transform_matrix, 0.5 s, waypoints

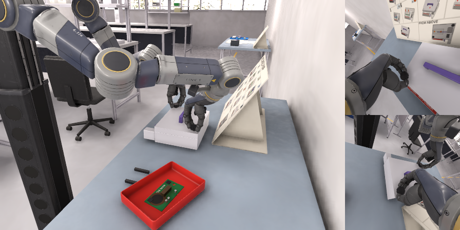R 533 -90 86, 0 0 -100, -63 78 0, 20, tips 15 29 124, 24 63 126, 6 64 125, -10 40 66, -22 39 59. L 461 109 87, 1 0 -100, -71 -71 0, 23, tips 14 -26 124, 24 -63 125, 7 -64 125, -10 -40 66, -21 -39 59. Base. Camera 504 -794 447, -6 91 -42, 100 7 1
right matrix: -0.779 -0.627 0.000 0.533 -0.627 0.779 0.004 -0.090 -0.002 0.003 -1.000 0.086; gripper: 0.020; thumb: 0.015 0.029 0.124; index: 0.024 0.063 0.126; middle: 0.006 0.064 0.125; ring: -0.010 0.040 0.066; little: -0.022 0.039 0.059
left matrix: 0.706 -0.708 0.007 0.461 -0.708 -0.706 -0.005 0.109 0.008 -0.002 -1.000 0.087; gripper: 0.023; thumb: 0.014 -0.026 0.124; index: 0.024 -0.063 0.125; middle: 0.007 -0.064 0.125; ring: -0.010 -0.040 0.066; little: -0.021 -0.039 0.059
base: 0.000 0.000 0.000

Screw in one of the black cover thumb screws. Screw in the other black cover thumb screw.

right matrix: -0.995 0.102 0.001 0.533 0.102 0.995 -0.004 -0.090 -0.002 -0.004 -1.000 0.085; gripper: 0.003; thumb: 0.017 0.052 0.117; index: 0.022 0.051 0.122; middle: 0.005 0.054 0.121; ring: -0.010 0.040 0.061; little: -0.020 0.041 0.055
left matrix: 0.001 -1.000 -0.004 0.460 -1.000 -0.001 0.003 0.109 -0.003 0.004 -1.000 0.086; gripper: 0.003; thumb: 0.017 -0.054 0.114; index: 0.022 -0.052 0.121; middle: 0.005 -0.053 0.120; ring: -0.010 -0.040 0.061; little: -0.021 -0.039 0.056
